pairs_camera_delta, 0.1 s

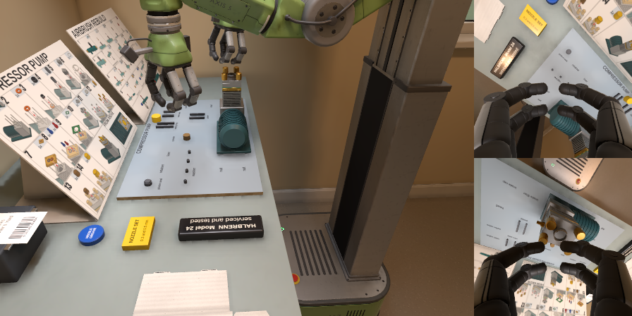R -36 -268 881, -16 89 43, 50 45 -74, 20, tips 18 -18 131, 18 18 131, -18 18 130, -18 -18 131. L -130 -107 649, 0 84 55, -69 -40 61, 15, tips 19 15 131, 18 -16 131, -18 -15 130, -18 15 130. Base. Camera 1278, 0 -84 -55

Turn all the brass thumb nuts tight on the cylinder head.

R: position x=-6 y=+2 z=+5 rotation rx=-1.5 ry=-18.9 rz=-8.5 grip=-1 thumb thumb_x=+0 thumb_y=+0 thumb_z=+0 index index_x=+0 index_y=+1 index_z=+0 middle middle_x=+0 middle_y=+0 middle_z=+0 ring ring_x=+0 ring_y=+0 ring_z=+0 | L: position x=+0 y=+0 z=+0 thumb thumb_x=+0 thumb_y=+0 thumb_z=+0 index index_x=+0 index_y=+0 index_z=+0 middle middle_x=+0 middle_y=+1 middle_z=+0 ring ring_x=+0 ring_y=+0 ring_z=+0
